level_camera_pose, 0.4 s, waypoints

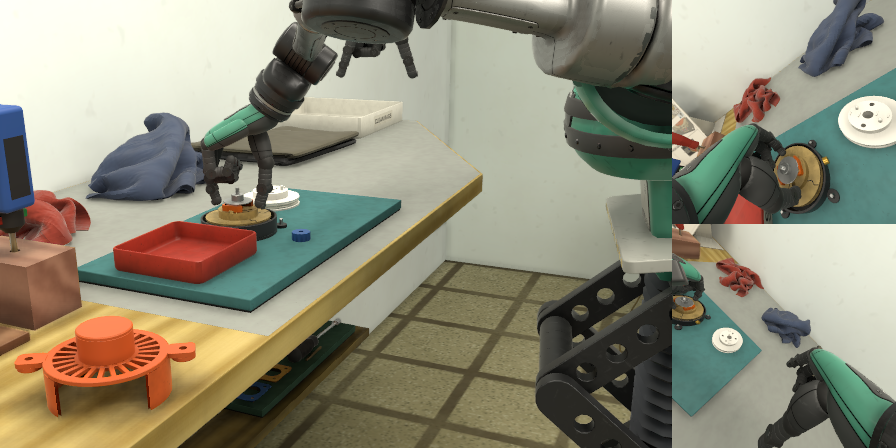R 63 132 1313, 0 100 0, -97 0 24, 72, tips 15 -12 123, 16 105 124, 6 44 74, -10 40 67, -22 39 60. L -138 273 1054, -2 100 0, 96 1 -29, 31, tips 15 -15 125, 15 -79 125, 6 -43 74, -10 -40 66, -22 -39 59. Base. Camera 339, 0 28 96, 100 2 0
R516533578500600500403500524072t500500500i500500500m500500500r500500500l500500500 L466568514498600500596501471031t500500500i500500500m500500500r500500500l500500500 B500500500

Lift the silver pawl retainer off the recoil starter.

Rr500501501l501500501 L465568514499600499596501471031m500499500
